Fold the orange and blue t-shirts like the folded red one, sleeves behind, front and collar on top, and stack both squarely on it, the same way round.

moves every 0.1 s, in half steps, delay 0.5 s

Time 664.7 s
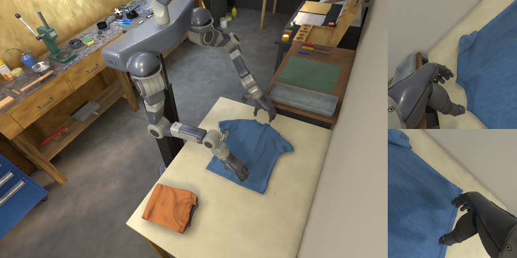C549 R528753399500600499586499448087t515496625i521598625m504598625r488595622l472595607e436715447 L577751486501600500418501557082t515502625i521405626m504405626r487408622l473407607e540682576

R498434500500500498500t500513500i500488500m500488500r500488500 L464428483t500489500i500510500m500511500r500512500
R498422498t500512500i500488500m500488500r500488500l500490501 L454418477498496500500t500490500i500509500m500512500r500512500l500511502
R498430498t500512500i500488500m500488500r500488500l500494500 L457430481t500491500i500509500m500512500r500512500l500507500e517496486
R498438500t500511500i500488500m500488500r500488500l500495500 L459440482500498500500t500491500i500510500m500512500r500511500e520498481
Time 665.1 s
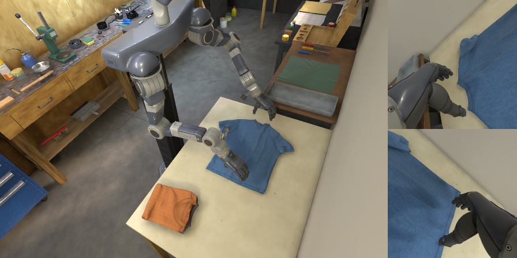C549 R528750399500600499586499448090t515494624i521600625m504599625r488600622l472598605e436715446 L577748485501600500418501557088t515505625i521401626m504402626r487401622l473402605e540681577

R498440500t500507500i500497500m500499500r500495500l500499500 L459442482500498500500t500491500i500509500m500505500r500505500l500503500e520502477
R498442500t500498500i500499500m500499500l500498500 L457446483500496500500t500502499i500500499r500503500e518506471
R496444501t500501500i500498500m500499500r500498500 L456450485t500489498i500505499m500505499
R496448501500500498500t501516497i500489498m500493499 L458456485t500497500m500503500
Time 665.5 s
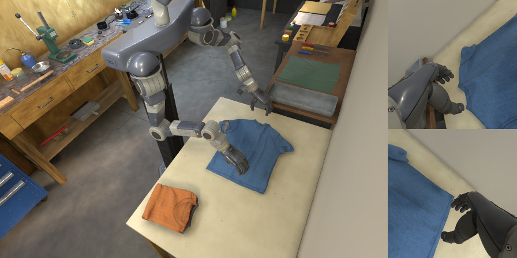C549 R528737399501600499585498448062t515509624i521586625m504586625r488586622l472582609e438715443 L569734482501600499416502555065t515494625i521412626m504414626r487415621l473418609e541681577

R496452501t500503500i500497500m500496500 L460462484500498500500t500496500m500502500
R496458501t500511498i500494499m500496499 L462466486i500501500
R498464500t499493501i500504501m500500501 L467472489
R498476500 L478482493
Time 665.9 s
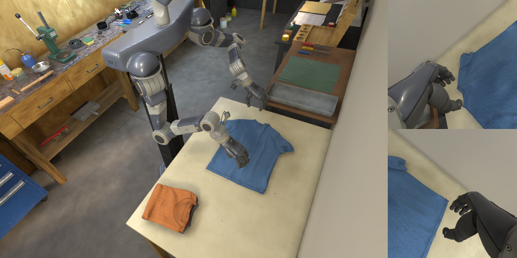C549 R528724399501600499586498448049t515515624i521579625m504580625r488579622l472579609e443715436 L561721478502600499415502553051t515487624i521420625m504422626r487423622l472422609e545681572

hold
hold
hold
hold
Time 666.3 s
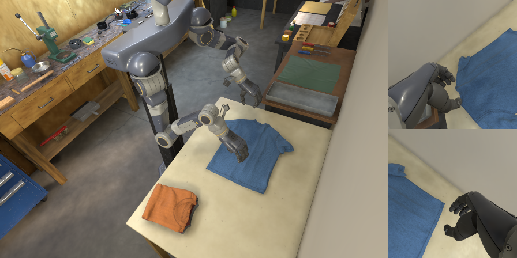C549 R527714399502600499586497448033t515525623i521571625m504574625r488576622l472578609e447714431 L552713475502600498415502552042t515482624i521425625m504425625r487424622l472422609e549683564

hold
B494499500
B481498500
B466496500
L485494505500498498500 B454495500
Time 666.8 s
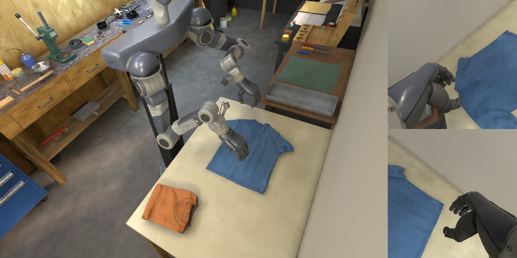C549 R527712399502600499586498448042t515518624i521575625m504575626r488576622l472578609e449714428 L551712474502600499415502552042t515482624i521425625m504425625r487424622l472422609e550684561

B448494500
B449495500
B458496500
B472497500
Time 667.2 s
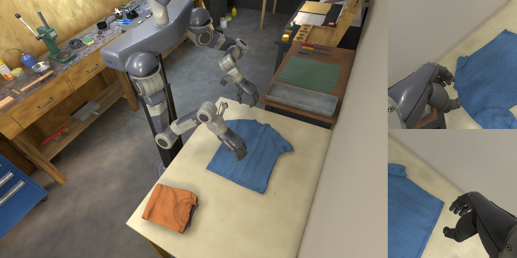C549 R524713401501600499586498448042t515518624i521575625m504575626r488576622l472578609e446714430 L547713476501600499415501552042t515482624i521424625m504425625r487424622l472422609e547684562

B488498500
hold
hold
L502500500
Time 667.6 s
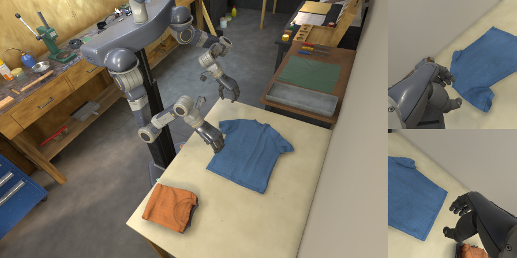C549 R501711412503600498585497448042t515518624i521575625m504575626r488576622l472578609e426714439 L524711487502600498414503552042t515482624i521425625m504425625r487424622l472422609e528684571

hold
hold
hold
hold
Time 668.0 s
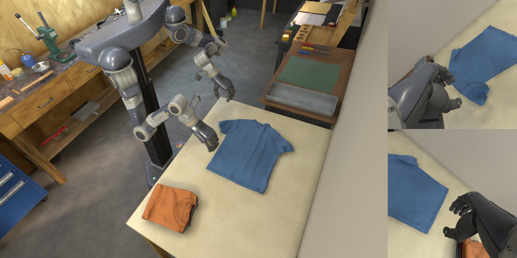C549 R498712413502600499585498448042t515518624i521575625m504575626r488576622l472578609e419714442 L521712488502600499414502552042t515482624i521424625m504425625r487424622l472422609e521684574

hold
hold
hold
R496504501e500506500 L496504501e500506500
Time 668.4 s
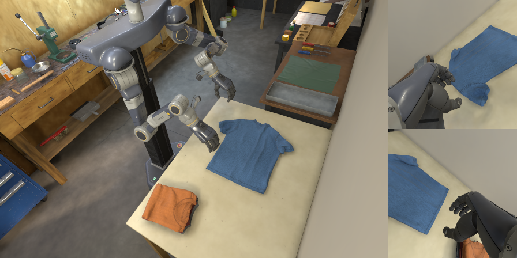C549 R497712413502600499586498448042t515518624i521575625m504575626r488576622l472578609e420714442 L521712488502600499414502552042t515482624i521425625m504425625r487424622l472422609e521684574

R496518501e500518500 L496518501e500518500
R498532500e500532500 L498532500e500532500
R498544500e498540502 L500542500e498540502
R498550500e495542505 L500548502e497544505
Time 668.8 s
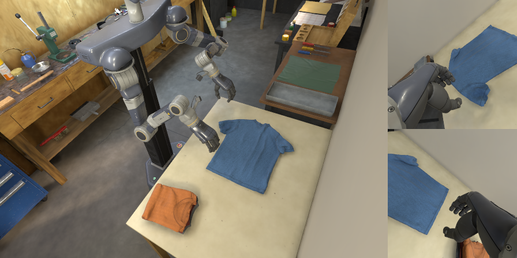C549 R498712413502600499586498448042t515518624i521575625m504575626r488576622l472578609e420714442 L521712488502600499414502552042t515482624i521425625m504425625r487424622l472422609e521684574

R498546500e497542503 L498548502e497542503
R498540500e500540500 L496542501e500540500
R498538500e502540500 L496538501e502540498
R498538500e503540497 L498536500e502540498
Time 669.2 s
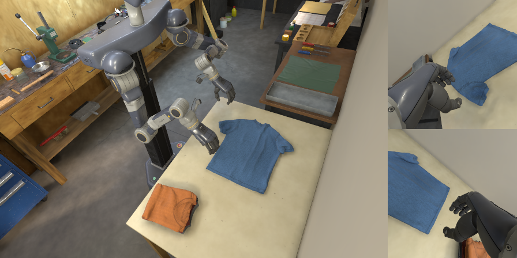C549 R497717413502600499586498448042t515518624i521575625m504575626r488576622l472578609e419718443 L521717488502600499414502552042t515482624i521425625m504425625r487424622l472422609e521688574

R498540500e502540498 L498538500e500542498
R498538500e502540498 L498538500e500540498
R498538500e502540498 L498540500e500540500
R498536500e502540498 L498538500e502540498
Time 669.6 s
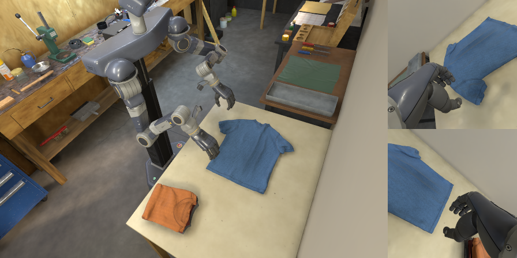C549 R497728413502600499586498448042t515518624i521575625m504575626r488576622l472578609e418727444 L521728488502600499414502551042t515482624i521425625m504425625r487424622l472422609e520697575

R498536500e503540497 L498536500e502540498
R498530500e507538492 L498530500e505538495
R498516500e508528490 L498518500e505526495
R498504500 L498504500
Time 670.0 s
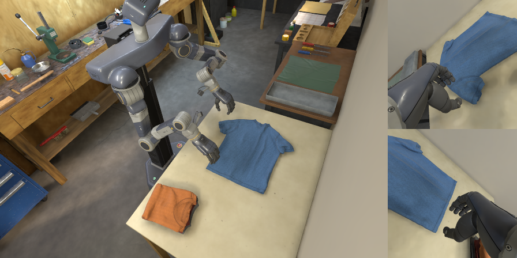C549 R497737413502600499586498448042t515518624i521575625m504575626r488576622l472578609e418736444 L521737488502600499414502552042t515482624i521424625m504425625r487424622l472422609e520706575

hold
hold
hold
hold
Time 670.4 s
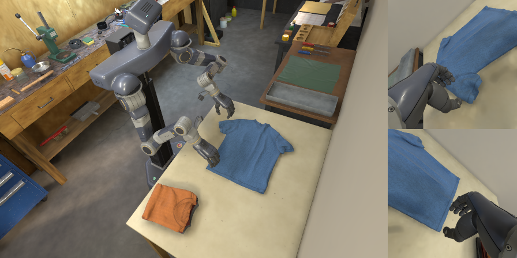C549 R497744413502600499585498448042t515518624i521575625m504575626r488576622l472578609e419745443 L521744488502600499414502552042t515482624i521425625m504425625r487424622l472422609e520715575

R502510500 L500510498
R505518497 L501520496
R507526496 L503524495
R509528496 L501528496
